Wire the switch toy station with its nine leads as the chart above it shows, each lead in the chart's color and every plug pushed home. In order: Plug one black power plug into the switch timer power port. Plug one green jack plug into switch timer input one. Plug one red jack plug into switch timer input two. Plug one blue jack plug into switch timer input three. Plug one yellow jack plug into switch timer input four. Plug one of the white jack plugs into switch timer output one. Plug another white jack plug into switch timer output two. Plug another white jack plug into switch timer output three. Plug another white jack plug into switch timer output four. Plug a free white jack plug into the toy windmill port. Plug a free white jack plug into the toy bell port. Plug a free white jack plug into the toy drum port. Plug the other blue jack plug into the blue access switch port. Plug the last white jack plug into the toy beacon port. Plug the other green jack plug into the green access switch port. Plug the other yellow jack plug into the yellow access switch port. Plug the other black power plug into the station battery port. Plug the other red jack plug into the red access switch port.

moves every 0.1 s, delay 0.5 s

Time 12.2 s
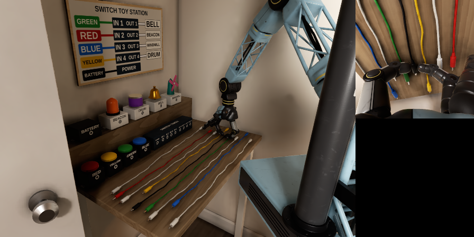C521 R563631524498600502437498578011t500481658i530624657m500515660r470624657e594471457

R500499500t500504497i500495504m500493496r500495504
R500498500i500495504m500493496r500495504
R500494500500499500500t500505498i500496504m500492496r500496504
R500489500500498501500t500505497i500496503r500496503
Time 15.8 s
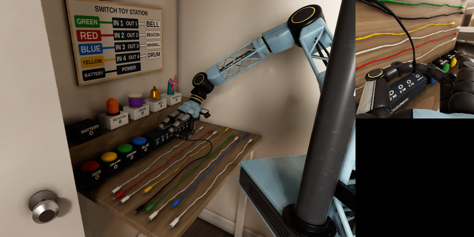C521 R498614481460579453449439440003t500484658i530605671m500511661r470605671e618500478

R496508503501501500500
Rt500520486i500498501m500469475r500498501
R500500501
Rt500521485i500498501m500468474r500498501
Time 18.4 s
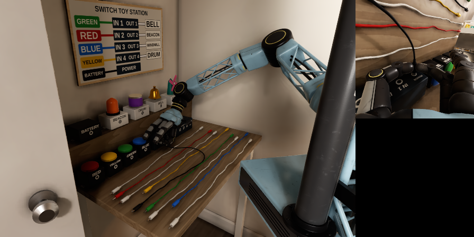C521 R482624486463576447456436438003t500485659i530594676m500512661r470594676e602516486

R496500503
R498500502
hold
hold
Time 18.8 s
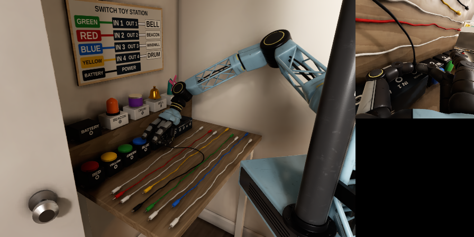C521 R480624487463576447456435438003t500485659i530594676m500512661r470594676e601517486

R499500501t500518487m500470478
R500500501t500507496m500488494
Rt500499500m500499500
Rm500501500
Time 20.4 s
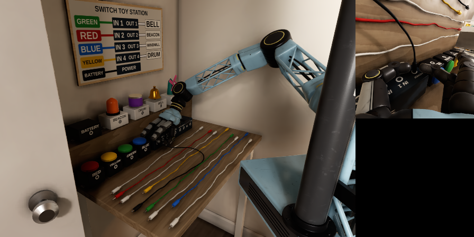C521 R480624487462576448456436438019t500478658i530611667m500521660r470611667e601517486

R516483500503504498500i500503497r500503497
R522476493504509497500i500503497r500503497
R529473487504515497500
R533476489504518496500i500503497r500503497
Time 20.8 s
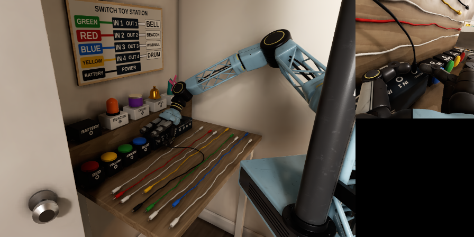C521 R481624487463577448455436438019t500478658i530624658m500520660r470624658e601516486

R535484498504519496500
R534491508503518495500
R535495514503518495500
R535497518503518494500
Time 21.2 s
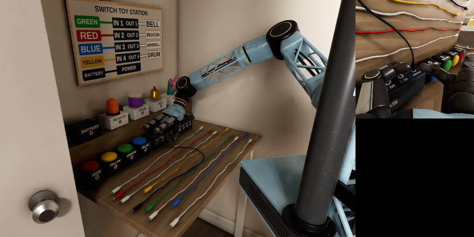C521 R488616486461580455448440439019t500478658i530622659m500520660r470622659e610500479

R535498519503518494500
R535498520503518493500
R535498520503518493500
R535498519502518493500
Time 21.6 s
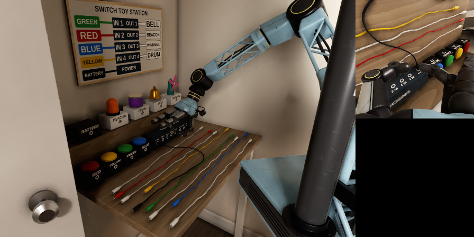C521 R500610486457584469431446451019t500478658i530622659m500520660r470622659e617486469

R535499519502518493500
R535499520502519493500
R534498520501518493500
R535499520500518492500
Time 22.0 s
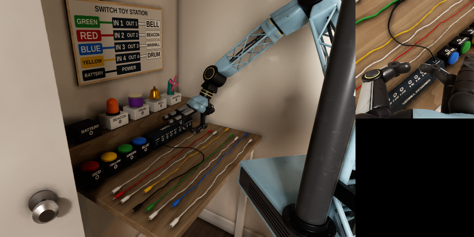C521 R516609495458590485415456471019t500478658i530622659m500520660r470622659e620471457

R535500520500518492500
R535501520500519492500
R536502521499519493500
R538505523498518493500
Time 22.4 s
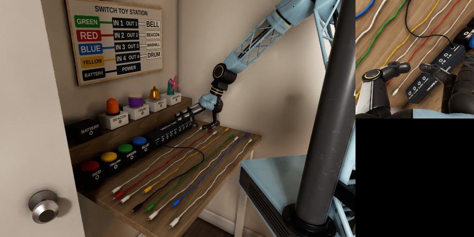C521 R529609502463593496407463491019t500478658i530622659m500520660r470622659e619465451

R539507523498518493500
R539511523498518493500
R539514524498517493500
R539517524497516493500
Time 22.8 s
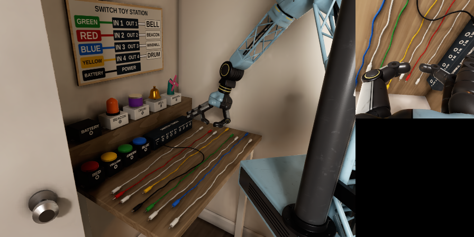C521 R545609511474596505406474520019t500478658i530622659m500520660r470622659e613459444

R536517522497514494500
R527513516498510496500
R517509510499506497500
R509504505500503498500
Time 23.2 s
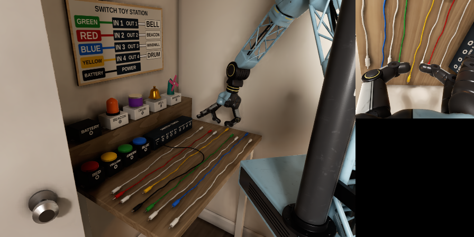C521 R561613521484599507412483544019t500478658i530622659m500520660r470622659e609461447

hold
hold
hold
R499504500500499500500
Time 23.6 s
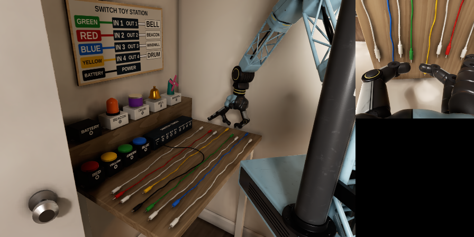C521 R575619529492600505420491560019t500478658i530622659m500520660r470622659e608465452

R500509500500498500500
R500517501500496500500
R500522502500495500500
R500523501500496500500
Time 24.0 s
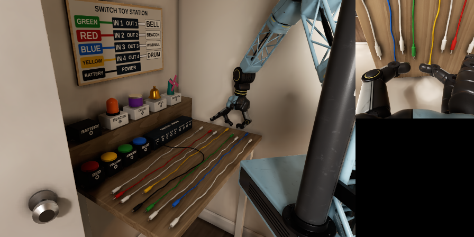C521 R576619530493600505421492561019t500478658i530622659m500520660r470622659e608465452

R500519500
R498513496
R495509494
R493505490
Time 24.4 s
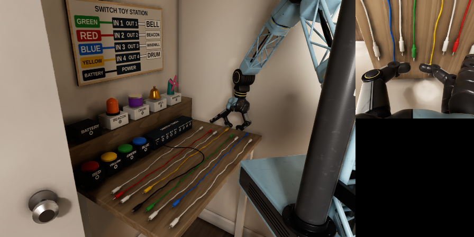C521 R576623530493600505420492559019t500478658i530622659m500520660r470622659e608467454

R492502489
R493501490
R496501493t500499501
R498501496
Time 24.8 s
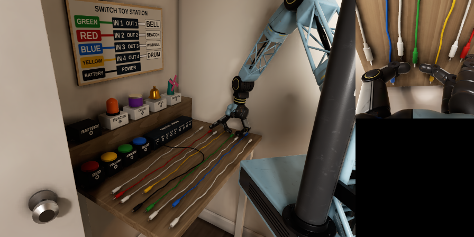C521 R576631530493600504418492556019t500478658i530622659m500520660r470622659e608472459

Rt500498502
hold
hold
R500502500t500498502
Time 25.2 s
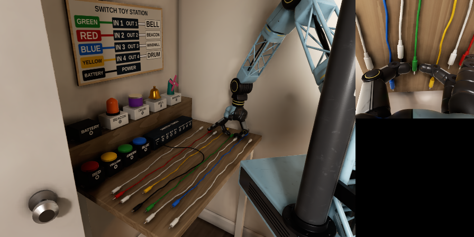C521 R573632526493600505417492556018t500479657i530622659m500520660r470622659e605471458

R500503500
hold
Rt500497503
hold
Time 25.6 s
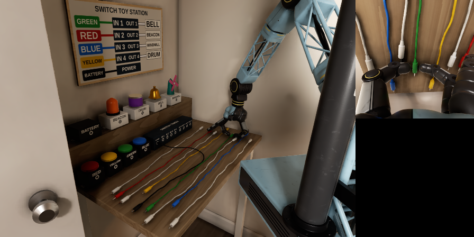C521 R573632525493600505417492556018t500479657i530622659m500520660r470622659e605471457

hold
R499503499
R498504498
R498504497
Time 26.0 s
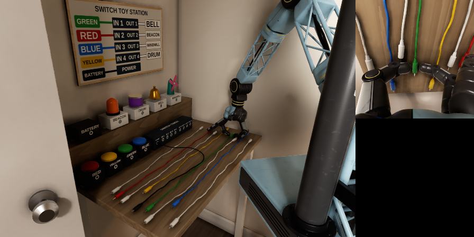C521 R573632525493600504417492556018t500479657i530622659m500520660r470622659e605471457

Rt500496504
hold
R499504499
R499503499t500499503i500503498m500498500r500502498
R499501499t500503501m500495500
R499499499t500504501m500495500
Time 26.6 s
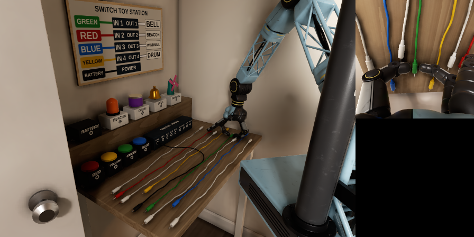C521 R572632525493600505417492556018t500479657i530622659m500520660r470622659e605471457

R499499499t500504500m500495500r500503497
Rt500504500m500495500
R500499500t500504500m500495500
Rt500504500m500495500
Rt500502498i500499501m500495497
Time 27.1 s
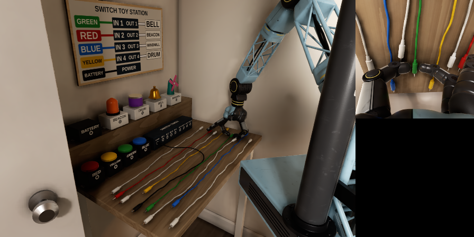C521 R572632525493600504417492556015t500480658i530623658m500518660r470621660e605470457

Ri500497503m500495496r500502498
Rt500503498i500496504m500493496r500501499
R500499500t500504498i500495504
R500497500i500497502m500493497r500501499
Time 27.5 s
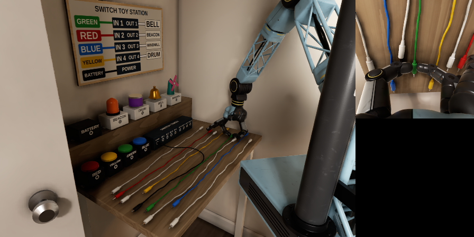C521 R572631524493600505417492556005t500484659i530625657m500513661r470621661e605470457

R500492500500499501500
R500486500501497501500t500506497i500497502m500492496
R501477499502492502500
R500471498502487504500i500496503m500490495r500502498
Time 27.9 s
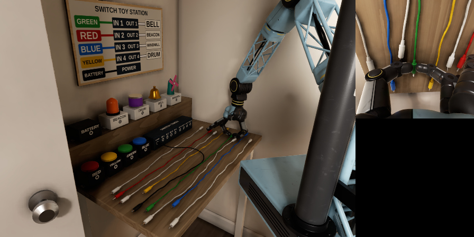C521 R572631524493600505418492556004t500484658i530622659m500511660r470619662e605470457

R498471496502483505500
R496474496502481505500t500507496i500498502m500489494r500502498
R494477494501481506500t500508495i500498502m500488493
R493479493501481506500
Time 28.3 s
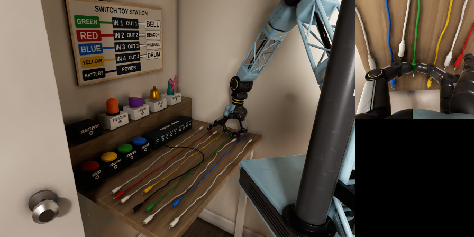C521 R572628524492600505417491554004t500484658i530619662m500511660r470617663e606468455

R491482492501482507500t500509495i500498501m500486492r500504497
R486485490500482507500
R482489488500481507500t500510494i500498501m500485491r500503497
R477492486500481506500e511505503
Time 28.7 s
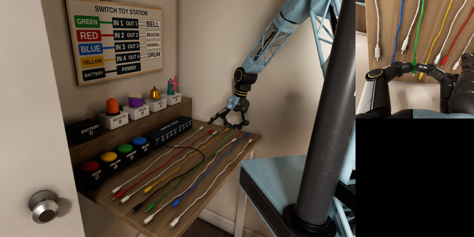C521 R571617523485599506407484534004t500484658i530615664m500511660r470615665e616463449

R470495484499481506500t500511493m500483490e501505505
R465498483498482506500i500499501r500495503e499508510
R461502482498482507500t500512493i500498501m500482489r500493505e502514515
R458504480498481507500
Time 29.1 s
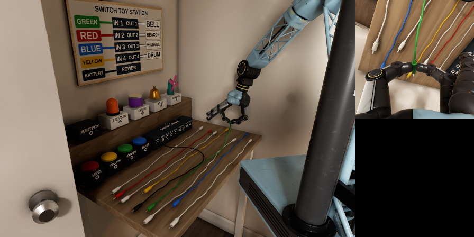C521 R566609519475597502403474505003t500484658i530613666m500511660r470617664e629463446

R454506478498481506500t500513492i500498501m500481488
R452507478497481506500
R452508478497482506500i500499501m500479487r500498501
R452508478496482506500
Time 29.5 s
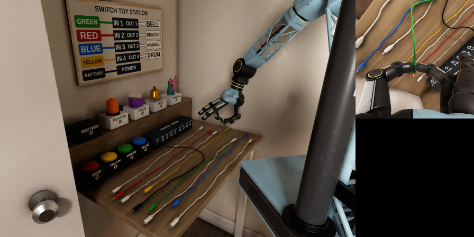C521 R553607512467594493408467480003t500484658i530612667m500511661r470614665e629466449

R451507478496482505500t500514491i500498501m500478486r500498501
R451507478496481505500
R451508479496481505500t500515490i500498501m500477484r500499501
R452510480496483504500
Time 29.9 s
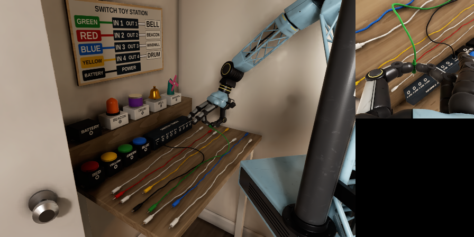C521 R537609504464591482418459460003t500485658i530610668m500511661r470610668e628472456

R456514485496486504500t500516489i500498501m500476483r500498501
R463518492497490503500
R474521501499494502500t500517489i500498502m500474482r500498501
R483520505
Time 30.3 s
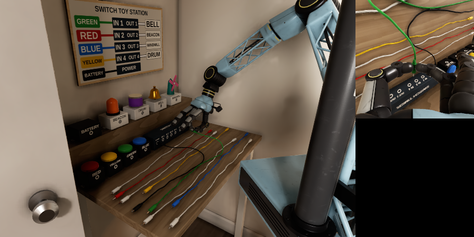C521 R514612494464587466437450440003t500485659i530607669m500511661r470608669e618486470

R490516506t500518488i500498501m500473481r500498501
R494510505
R497505502t500518487i500498501m500472479r500498501
hold
